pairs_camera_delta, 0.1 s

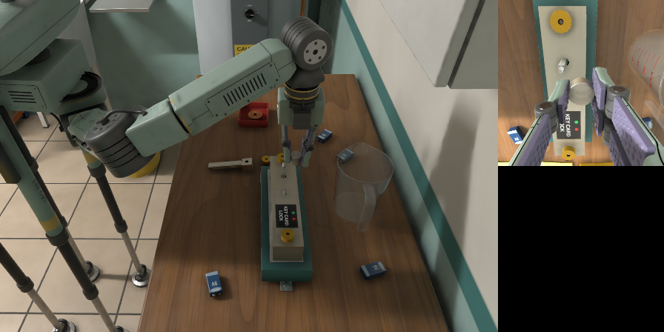R 100 -25 802, 2 73 68, 100 0 -3, 23. Base. Camera 702, -2 -73 -68

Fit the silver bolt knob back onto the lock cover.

position x=-20 y=+38 z=-14 rotation rx=-0.2 ry=-0.2 rz=+0.2 grip=-11
